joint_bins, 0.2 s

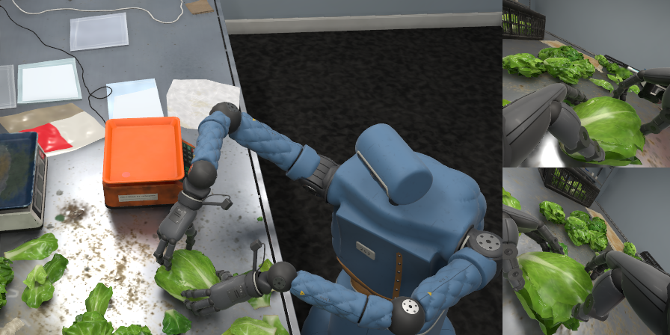R joints -8 120 46 102 93 -65 41, 653 -374 86, 1 0 -100, 100 -8 1, 64, tips 16 9 124, 28 92 124, 6 86 124, -13 41 59. L joints 114 -7 -81 66 66 -41 95, 670 -276 52, -16 -81 -56, -99 15 7, 91, tips 16 6 123, 28 -100 125, 6 -104 125, -17 -98 121. Torso joints 64. Camera 1542 451 1382, -63 -44 -64, -60 80 4

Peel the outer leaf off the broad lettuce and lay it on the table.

128 128 128 127 129 127 127 137 127 126 128 128 129 128 128 128 128 128 129 128 128 128 128 128 128 128 128 202 128 128 128 128 128 128 128 128 128 128 128 128 128
